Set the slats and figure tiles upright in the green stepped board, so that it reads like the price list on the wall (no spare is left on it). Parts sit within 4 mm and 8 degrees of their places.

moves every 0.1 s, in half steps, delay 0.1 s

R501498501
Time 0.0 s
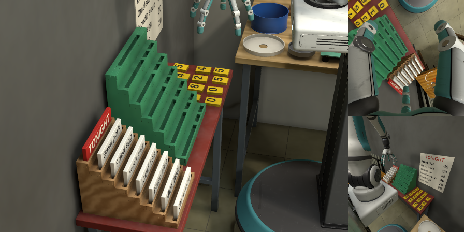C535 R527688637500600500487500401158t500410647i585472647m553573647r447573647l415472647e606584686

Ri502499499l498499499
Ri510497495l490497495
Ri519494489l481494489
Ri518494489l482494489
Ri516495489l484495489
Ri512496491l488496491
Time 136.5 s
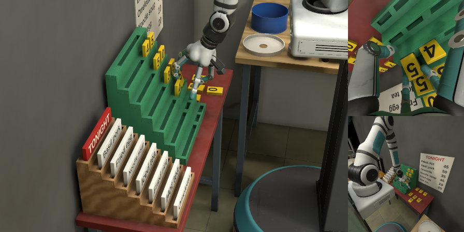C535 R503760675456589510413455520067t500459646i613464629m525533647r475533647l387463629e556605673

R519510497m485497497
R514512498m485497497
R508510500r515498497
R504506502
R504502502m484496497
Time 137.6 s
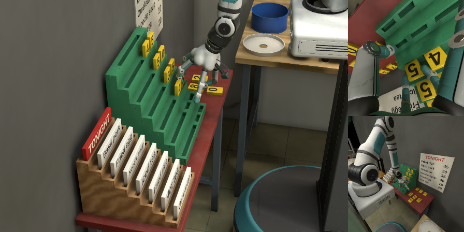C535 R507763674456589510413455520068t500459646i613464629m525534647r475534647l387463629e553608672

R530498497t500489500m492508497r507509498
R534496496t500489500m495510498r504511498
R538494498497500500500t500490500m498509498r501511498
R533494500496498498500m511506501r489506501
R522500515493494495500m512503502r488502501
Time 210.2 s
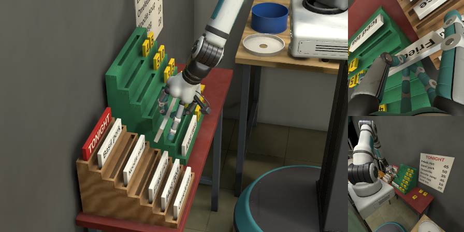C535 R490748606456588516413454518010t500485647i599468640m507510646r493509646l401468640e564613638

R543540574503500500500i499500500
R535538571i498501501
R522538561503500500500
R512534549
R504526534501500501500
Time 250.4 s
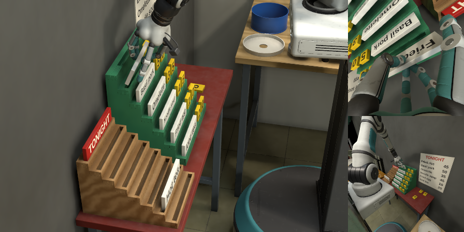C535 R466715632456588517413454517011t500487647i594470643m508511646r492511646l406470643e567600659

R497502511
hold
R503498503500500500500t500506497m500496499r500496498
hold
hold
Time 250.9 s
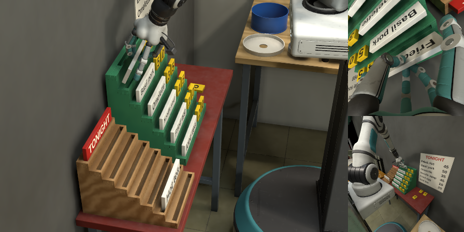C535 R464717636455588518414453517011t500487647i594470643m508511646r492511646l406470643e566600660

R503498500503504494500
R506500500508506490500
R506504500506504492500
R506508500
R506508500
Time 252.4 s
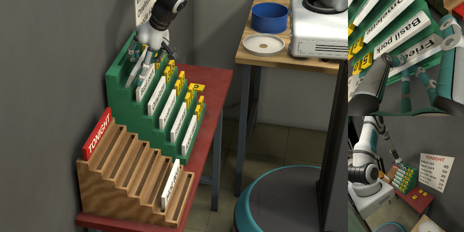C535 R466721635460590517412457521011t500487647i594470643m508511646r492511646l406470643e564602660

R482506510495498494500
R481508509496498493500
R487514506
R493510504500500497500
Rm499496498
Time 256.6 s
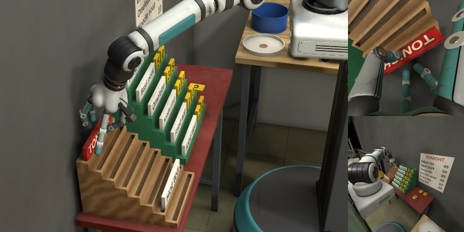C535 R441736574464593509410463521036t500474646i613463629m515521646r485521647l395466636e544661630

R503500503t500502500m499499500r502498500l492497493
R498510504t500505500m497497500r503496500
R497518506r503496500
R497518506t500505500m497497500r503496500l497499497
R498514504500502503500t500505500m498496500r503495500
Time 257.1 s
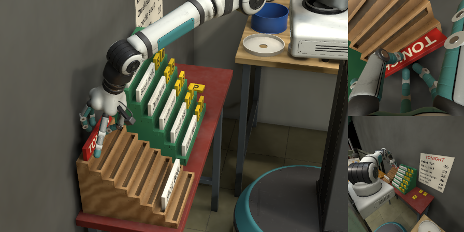C535 R440739574464593509410463521028t500479647i613463629m513518646r487518647l388464630e543664630

R501508504t500505500m498496500r503496500
R503502503500500500500t500505500m498496500r503495500
Rt500505500m497496500r504495499
Rt500505500m497496500r504495499
R504496504t500499500m497496500r501499499
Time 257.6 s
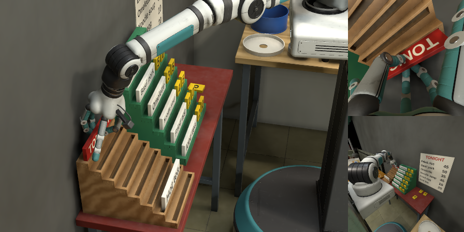C535 R439742574464593509410463522015t500485647i613463629m510513647r491512647l387463629e543671630

R504496504t500502499m499499500r501498499
R507492505t500506497i499500501m498497498r502495497l502501502
R508486503t500508496i496502504m498497497r503494497l506502505
R508476503i493502506
R511472503i492503506l506502505
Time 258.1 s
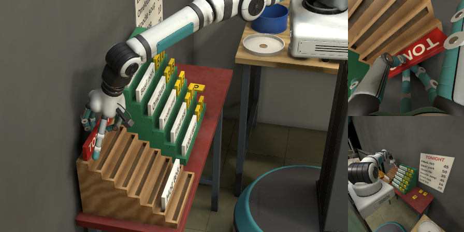C535 R439740574464593509410463522012t500486647i611464631m508512646r492511647l391465632e543669630

R513464502i494502505l506502505
R515452502501500501500i494502505l506502505
R519428509506498503500i494502504m500497499l506502504
R522408521508498503500i496501503l506502504
R521398535508498503500
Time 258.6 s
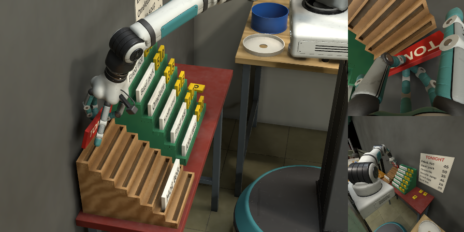C535 R442727575462592511410461520011t500487646i600467640m508512646r493511647l399467639e545654630

R519406548510498502500i498501501m500497499r501495498l505501503
R517418560508498503500i499500500l504501502
R519436572507500502500
R521450586i498501501l503501501
R522466599504502502500i496501502
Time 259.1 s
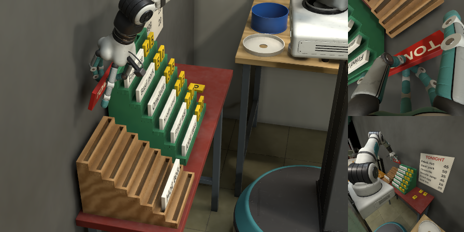C535 R446706590460590517411457516011t500486646i599468640m508512646r493511647l405469642e552628637

R523478606
R523488606i496501502m500496499
R525494605500502500500
R525496605500502503500
R526496606
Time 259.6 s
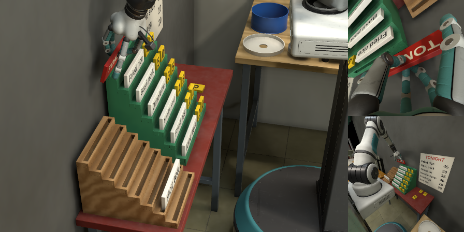C535 R452702621458589518412455517011t500486646i594469643m508511646r493511647l407470643e561606655

R526496603500502503500
R525498599
R524502592500500503500
R519508577500500503500
R515510559
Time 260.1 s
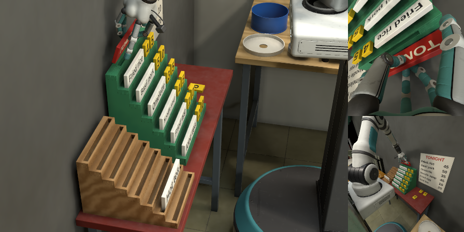C535 R458703644456588518413453517011t500486646i593469643m508511646r493510647l407470643e568598665

R511508539499500501500
R507506523
hold
R503498503
hold
hold
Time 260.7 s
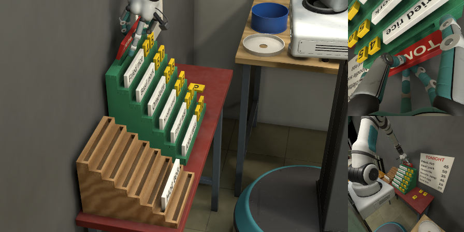C535 R459705651455588517414453517011t500486646i593469643m508511646r493510647l407470643e570596668

hold
hold
R501498501
hold
R501498501
Rm501496499r500494498
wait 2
R501500501507500499500
R499502501514500498500
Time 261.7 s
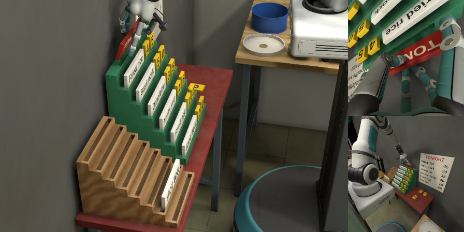C535 R459705651456588519413453517011t500486647i593469643m509511646r492510647l407470643e569597668

R500506500514500498500
R503508500
R506508500503500500500
R507508502503500500500
R508506500503498500500
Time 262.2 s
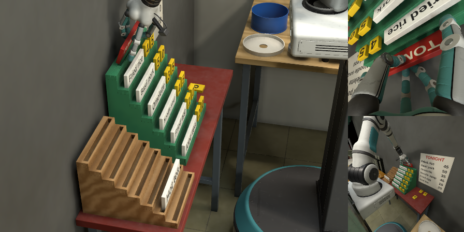C535 R459708651457587525413453513011t500486647i593469643m509511646r492510647l407470643e567598666

R510504499500496500500
R509502498497498500500
R506502497496500501500
R503504500493502501500
R503504503491502502500
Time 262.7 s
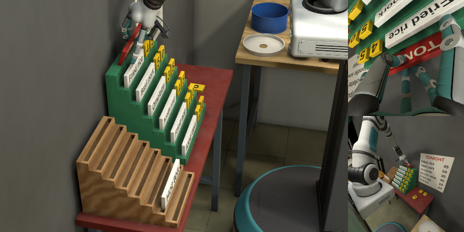C535 R460709650456587523413453513011t500486647i593469643m509511646r492510647l407470643e567598665

R503504506491502502500
R503504506493502501500
R498504507494502497500
R488504508495500494500
R484508509496498493500
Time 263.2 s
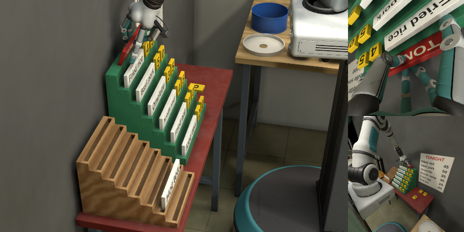C535 R460711651457588518413454518011t500486647i593469643m509511646r492510647l407470643e567598667

R485516508497498494500
R493514507499500496500
hold
hold
R504498502t500504499m499497498r501496498
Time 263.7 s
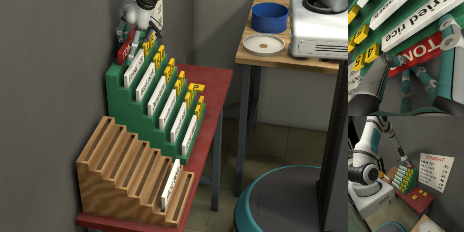C535 R457713652461591516411458518012t500487646i593469643m509512647r492511648l407470643e563600667

R504494502t500501500m500499500r500499500
R506488500t500499500m500501500r499500500
R506480500m501500500r499500500
R511472498501500501500t500499499m501501499r499500499
R517466492r499501499
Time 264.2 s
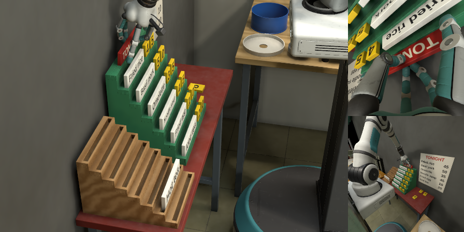C535 R458711652461590517411458518015t500485647i593469643m510513647r491513648l407470643e565599667

R537472472t500496500m502503500r498503500
R555482453t500493500i509497494m504505500r495507500l491497495
R567490440t500490500i514496491m505508500r494508499l485495491
R568496438t500488500i515495490m506509500r493509499l485495490
R562500446t500488501i511497491m507510500r493510500l489497491
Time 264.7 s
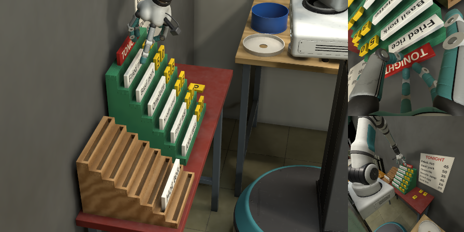C535 R470706640460590517411457517030t500477646i603466637m514519647r487518647l396466637e573595666

R550498457t500488500i507498494m507510500r493510500
R537498472t500488500m507510500r493510500l497499498
R525498483t500488500m507510500r493510500l498499498
R513500494t500491500r494508500l496499497
Rl496499496
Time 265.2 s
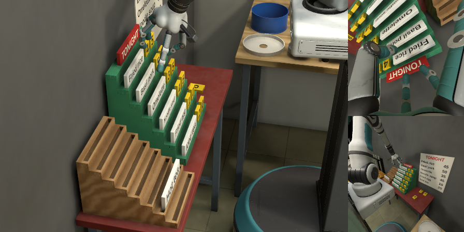C535 R480706631460590517411457517066t500458647i612464630m524533647r477533647l391465633e579593663

Rl497499497
Rm501501500l498499498
hold
hold
hold
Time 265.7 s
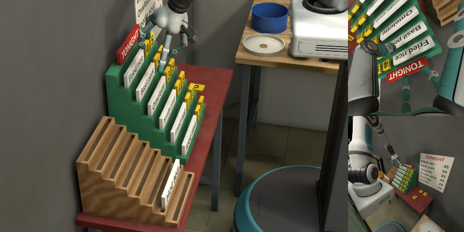C535 R480706631460590517411458517074t500455646i612464629m526536647r474536647l388464630e579593663

hold
hold
hold
hold
hold
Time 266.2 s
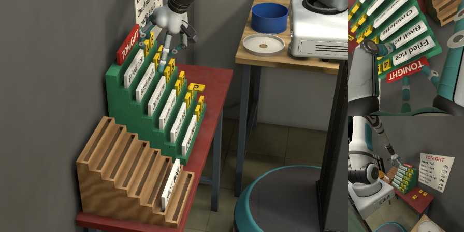C535 R480706631460590517411458517074t500455646i612464629m526536647r474536647l387463629e579593663

hold
hold
hold
hold
hold
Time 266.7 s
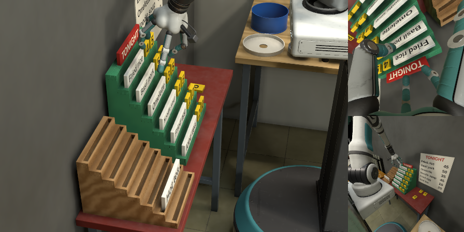C535 R480706631460590517411458517074t500455646i612464629m526536647r474536647l387463629e579593663

done
